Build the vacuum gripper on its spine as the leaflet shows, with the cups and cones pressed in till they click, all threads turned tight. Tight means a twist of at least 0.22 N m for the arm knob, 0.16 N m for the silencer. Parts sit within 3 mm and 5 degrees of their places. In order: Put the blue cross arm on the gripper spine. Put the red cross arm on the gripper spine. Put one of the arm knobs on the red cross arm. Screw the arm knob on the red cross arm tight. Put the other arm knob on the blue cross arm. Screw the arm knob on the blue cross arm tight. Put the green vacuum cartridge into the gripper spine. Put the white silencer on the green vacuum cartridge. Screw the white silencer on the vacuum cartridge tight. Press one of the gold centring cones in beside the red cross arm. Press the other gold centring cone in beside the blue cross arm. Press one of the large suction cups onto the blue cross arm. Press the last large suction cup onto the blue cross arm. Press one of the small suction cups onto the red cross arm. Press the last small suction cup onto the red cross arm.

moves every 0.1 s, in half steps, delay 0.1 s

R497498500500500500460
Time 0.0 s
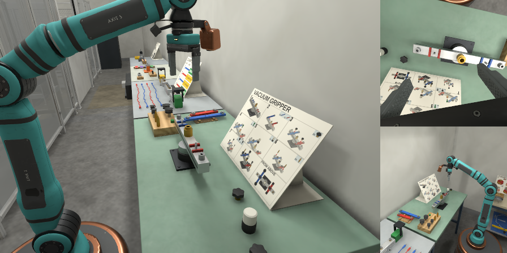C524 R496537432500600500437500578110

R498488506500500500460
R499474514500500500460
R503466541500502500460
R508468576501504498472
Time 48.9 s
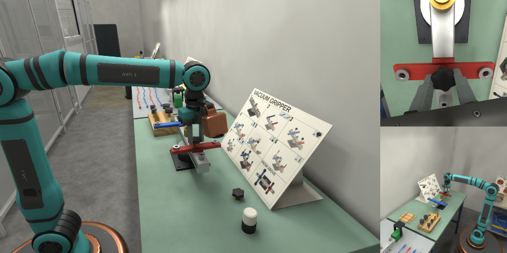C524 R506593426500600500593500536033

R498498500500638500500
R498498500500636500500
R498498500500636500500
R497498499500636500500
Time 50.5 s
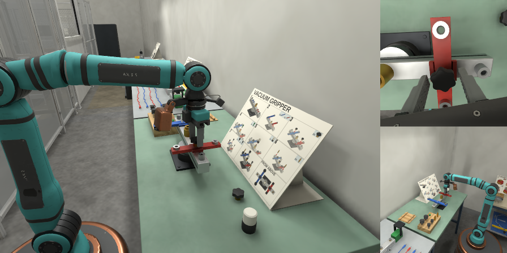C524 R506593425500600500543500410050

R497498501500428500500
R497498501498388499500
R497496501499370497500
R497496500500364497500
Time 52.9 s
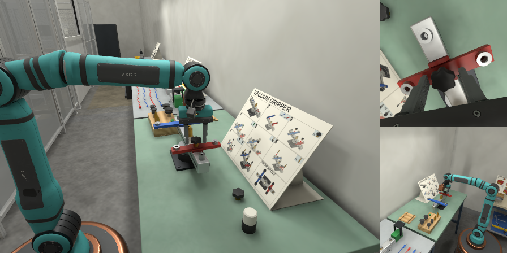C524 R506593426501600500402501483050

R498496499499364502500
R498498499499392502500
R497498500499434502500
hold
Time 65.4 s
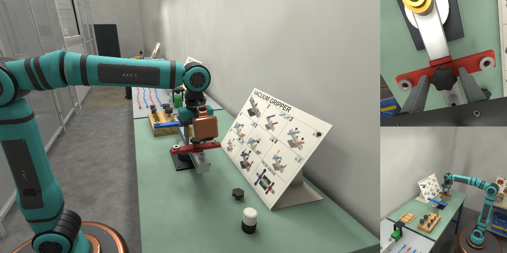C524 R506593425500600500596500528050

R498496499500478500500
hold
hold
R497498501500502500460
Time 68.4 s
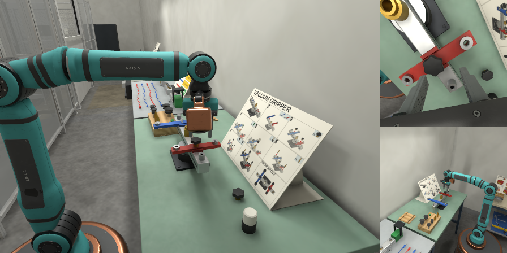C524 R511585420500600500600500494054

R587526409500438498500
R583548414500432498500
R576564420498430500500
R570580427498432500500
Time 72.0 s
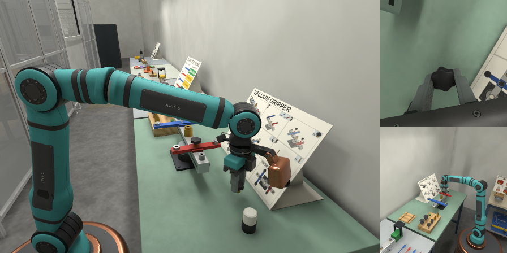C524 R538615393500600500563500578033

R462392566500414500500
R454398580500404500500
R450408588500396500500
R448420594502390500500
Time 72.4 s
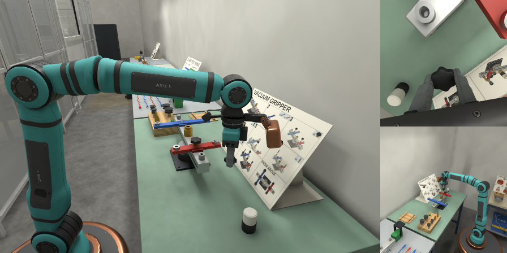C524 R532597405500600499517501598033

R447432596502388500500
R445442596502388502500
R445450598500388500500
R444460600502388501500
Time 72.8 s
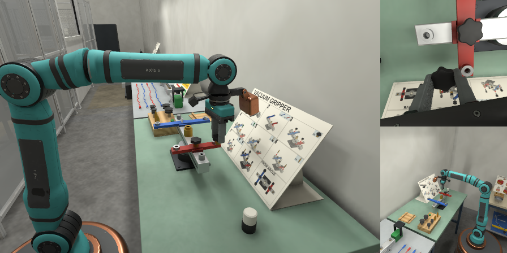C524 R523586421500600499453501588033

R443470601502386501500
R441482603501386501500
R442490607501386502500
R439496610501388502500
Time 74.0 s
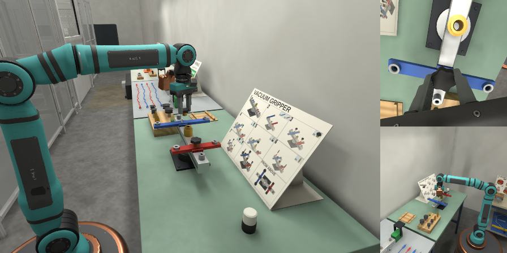C524 R494583476500600499427500431033

R484532527501486501500
R494520508
hold
hold
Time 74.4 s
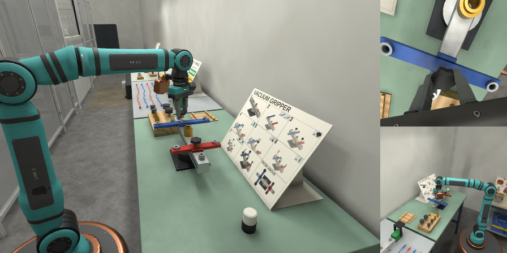C524 R491588481500600500434500425033

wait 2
R500500500
R500504500
R500508500
R500510500
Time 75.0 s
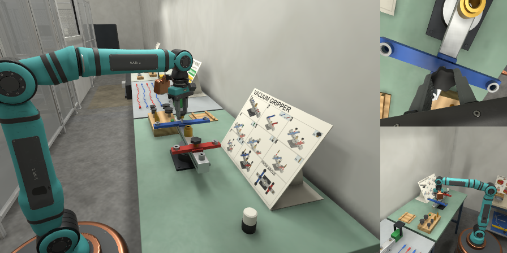C524 R491588481500600500434500425033

R499510498
R499512498
R497512500
R497512500
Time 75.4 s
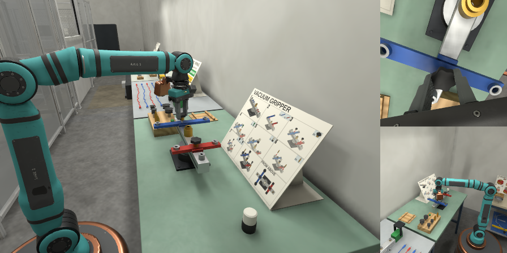C524 R491591481500600500434500425033

R497510500
hold
hold
R497502500500544500500
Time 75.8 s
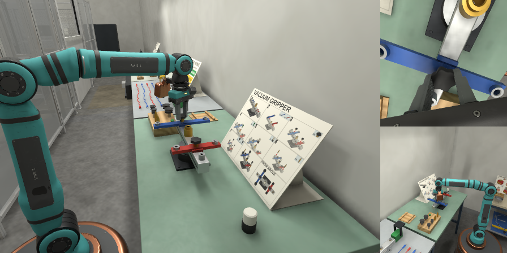C524 R491592481500600500434500425033

R498502501500588500500
R499502501500624500500
R499502502500632500500
R498502499500634500500
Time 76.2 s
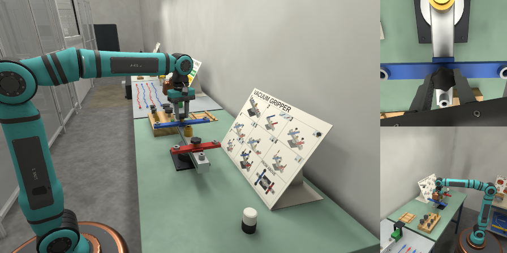C524 R491592481500600500407500464033

R498502499500634500500
R498502500500634500500
R498502500500634500500
R498502501500634500500
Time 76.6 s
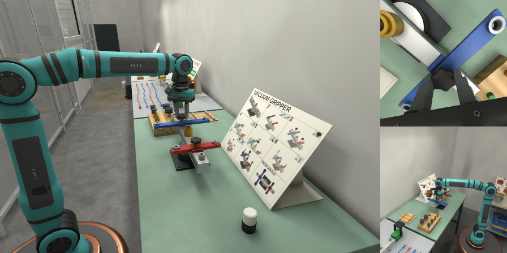C524 R491592481500600500409500541033

R498502501500628500500
R500502500500604500500
R500502500500576500500
R500502500500556500500
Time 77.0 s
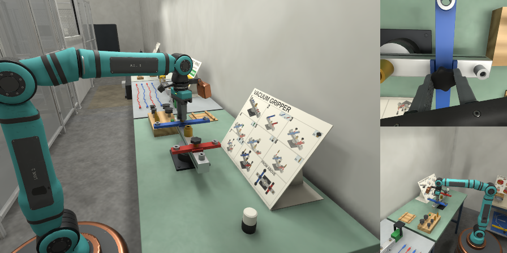C524 R491592481500600500456500590033

R500502500500548500500
R500502500500546500500
R500502500500550500500
R498502500500574500500
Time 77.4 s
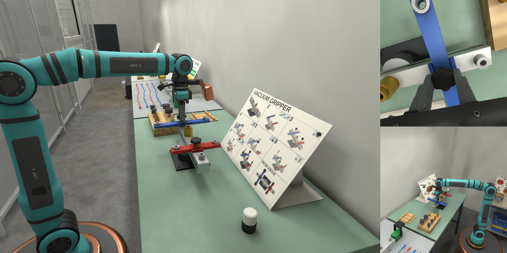C524 R491592481500600500483500599033

R498502500500602500500
R498502500500624500500
R500502500500632500500
R500502500500634500500
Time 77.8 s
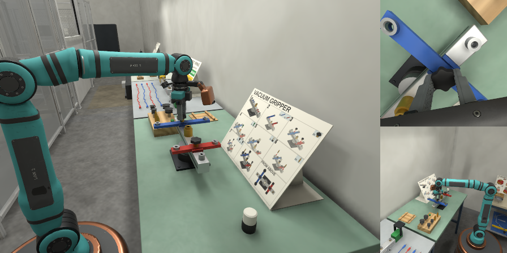C524 R491592481500600500541500591033

R499502498500634500500
R499502498500634500500
R498502499502634501500
R498502499502634501500
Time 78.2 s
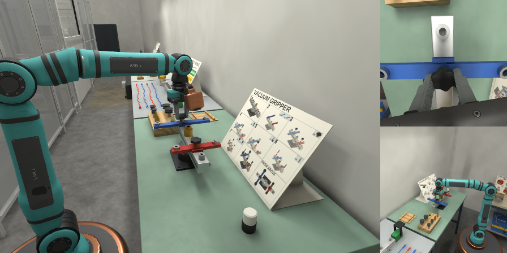C524 R491592481500600500593500536033

R498502499502630501500
R498502500500604500500
R498502500500576500500
R498502501502554499500
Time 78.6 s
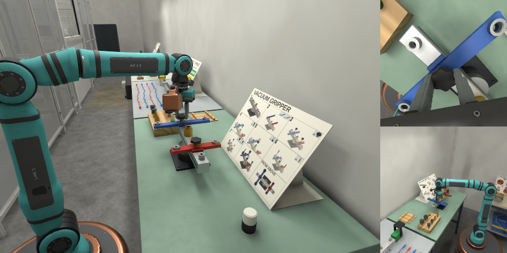C524 R491592481500600499594500467033

R497502499502548499500
R499502498502546499500
R499502498500542500500
R499502498500530500500
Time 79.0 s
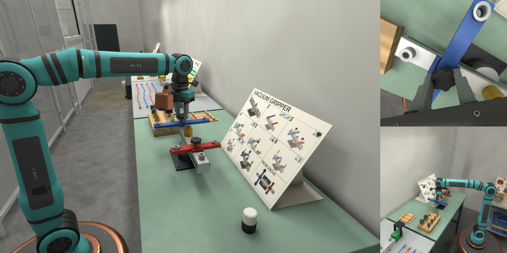C524 R491592481500600500580500440033

hold
hold
hold
R499498498
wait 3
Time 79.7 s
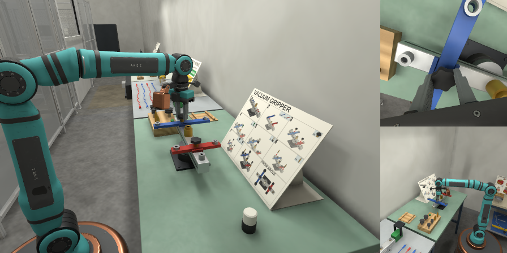C524 R491592481500600500575500434033

R499498498500500500517
hold
hold
hold
R497498500500498500500
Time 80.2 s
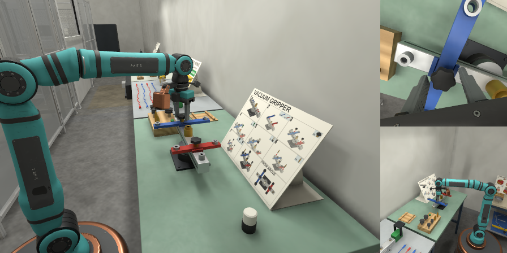C524 R491592481500600499575500434050

R497498500502464499500
R497500500502420499500
R499500498502384499500
R499500498500368500500
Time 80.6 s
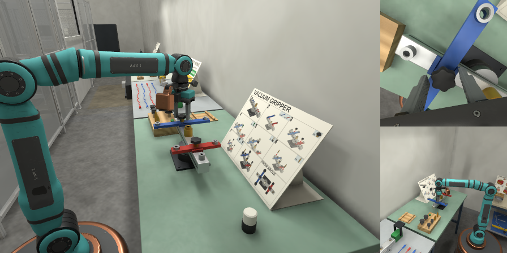C524 R491592481500600500590500456050

R500500500500364500500
R498498500500364500500
R498498500500364498500
R498496500500364498500
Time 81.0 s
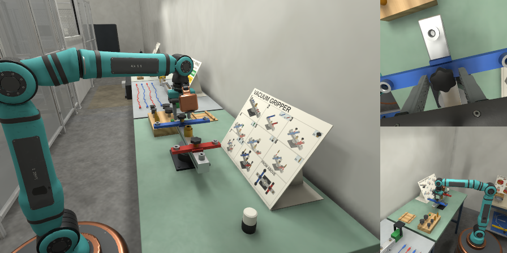C524 R491593481499600500594501534050

R498496499501364498500
R498496499500364500500
R499498499500364500500
R497498499499364498500
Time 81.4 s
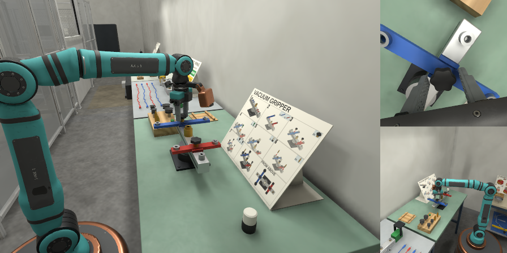C524 R491593481499600500541500591050

R497498499501364497500
R498496498502364500500
R498496498502364500500
R499496498500364500500
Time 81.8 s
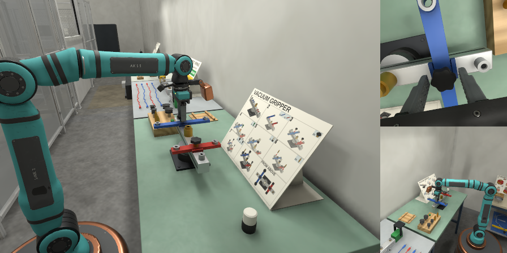C524 R491592481500600500463500593050

R498498499500364500500
R498496499500364500500
R499498498500364500500
R499498498500364500500
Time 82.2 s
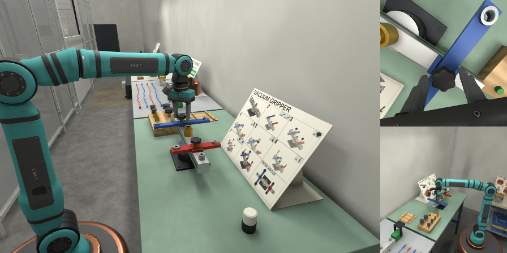C524 R491592481500600500407500537050

R498498499500364500500
R498496500500364500500
R498496500500364500500
R498496499500364500500
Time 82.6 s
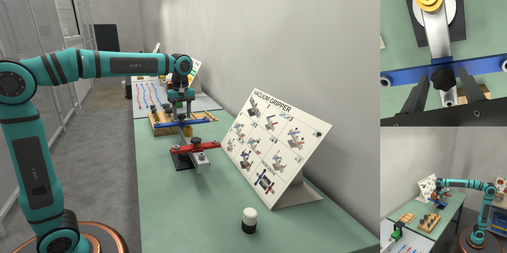C524 R491592481501600500409500459050

R498498499499364502500
R499498499499366501500
R500498500498400501500
R499498498500444500500
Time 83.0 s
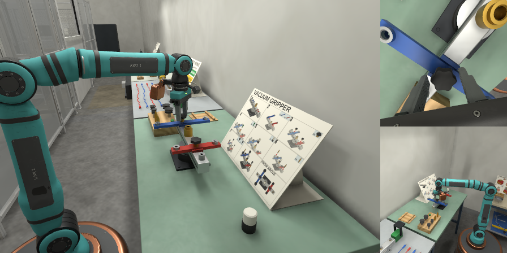C524 R491592481500600500466500406050

hold
R498498498
hold
R498498500500500500460
R498498500500500500460
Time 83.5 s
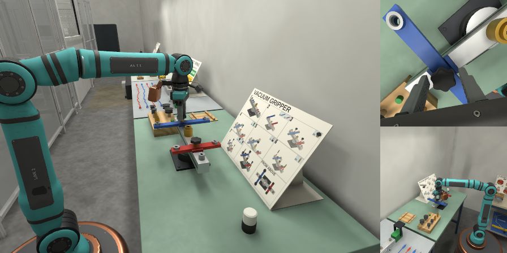C524 R491592481500600500480500402050

R498498500500500500460
R498498498500500500490
R498498498500504500490
R498498498500536500490
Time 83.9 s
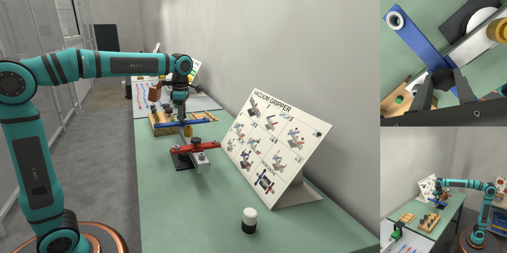C524 R491592481500600500481500402033

R498498498500580500500
R498498499500616500500
R497498499500632500500
R497498499500636500500
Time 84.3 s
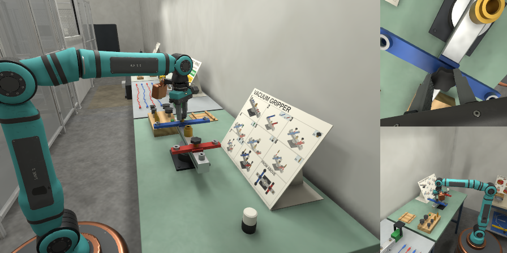C524 R491592481500600500439500421033

R497498500500636500500
R497498500500636500500
R497498501500636500500
R498498500500636500500
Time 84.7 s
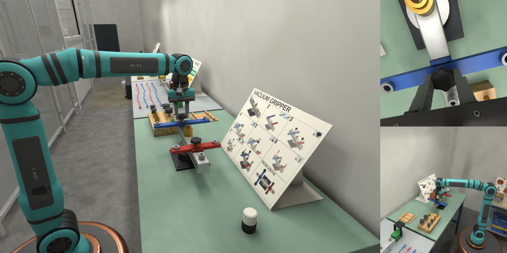C524 R491592481500600500401500489033

R498498500500636500500
R498498500502636500500
R498498501502634499500
R498498501500612500500
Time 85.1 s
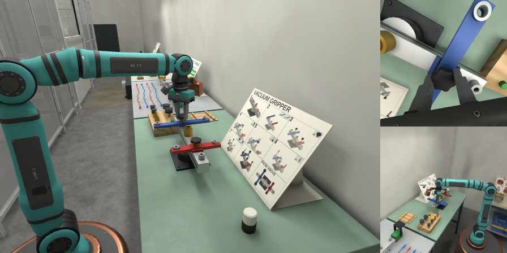C524 R491592481500600500423500564033

R500498500500584500500
R500498500500560500500
R500498500501548498500
R500498500501546498500
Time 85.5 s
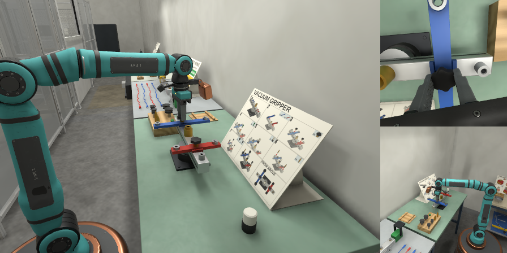C524 R491592481500600500464500593033

R500498500500546500500
R500498500500568500500
R500498500500596500500
R500498500500598500500
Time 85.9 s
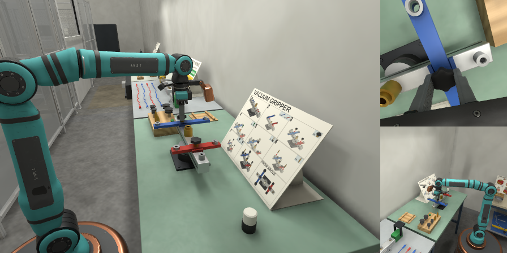C524 R491592481500600500496500600033

R500498500500580500500
R500498500500558500500
R500498500500548500500
R499498498500546500500
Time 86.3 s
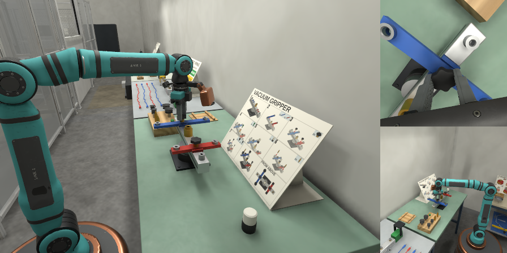C524 R491592481500600500542500591033

R499498498500546500500
R499498498500568500500
R499498498500596500500
R499498498500600500500
